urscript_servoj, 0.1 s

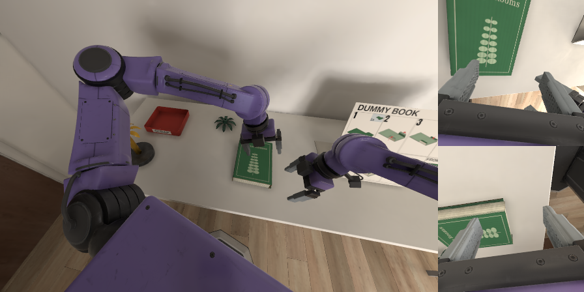R joints 123 41 59 118 -38 -71 -29, 404 -73 116, -10 29 -95, -94 -34 0, 94. L joints 125 41 64 116 -49 -66 -76, 453 54 158, 13 -34 -93, 32 -88 36, 94. Torso joints 635. Base. Head 30 53. Camera 113 37 583, 52 30 -80, 50 -87 0
servoj([2.1500, 0.7212, 1.0310, 2.0590, -0.6642, -1.2337, -0.5018]) # right
rq_move(0) # right
servoj([2.1742, 0.7142, 1.1129, 2.0302, -0.8552, -1.1501, -1.3179]) # left
rq_move(1) # left
set_torso([0.635])
set_base([0.000, 0.000, 0.0000])
set_head([0.5253, 0.9254])

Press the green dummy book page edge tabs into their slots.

servoj([2.1522, 0.7216, 1.0321, 2.0574, -0.6550, -1.2410, -0.5028]) # right
servoj([2.1710, 0.7167, 1.1229, 2.0324, -0.8470, -1.1780, -1.3043]) # left
set_base([0.000, 0.000, -0.0003])
